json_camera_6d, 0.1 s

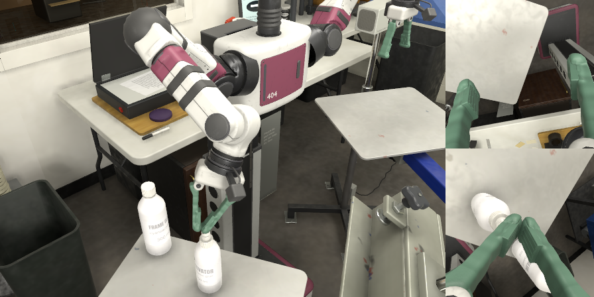R -40 145 745, -32 91 28, -94 -29 -16, 0. L 488 -285 1103, 3 82 57, -76 39 -52, 100. Camera 735, -3 -82 -57
{"right": {"position": [-0.040, 0.145, 0.745], "rotation": [0.068, 0.313, -0.947, -0.944, -0.287, -0.162], "gripper": 0.000}, "left": {"position": [0.488, -0.285, 1.103], "rotation": [0.654, 0.414, -0.633, -0.756, 0.393, -0.523], "gripper": 0.100}}

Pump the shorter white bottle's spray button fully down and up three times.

{"right": {"position": [-0.041, 0.157, 0.750], "rotation": [0.067, 0.316, -0.946, -0.945, -0.284, -0.162], "gripper": 0.000}, "left": {"position": [0.489, -0.286, 1.107], "rotation": [0.654, 0.413, -0.634, -0.756, 0.391, -0.525], "gripper": 0.100}}
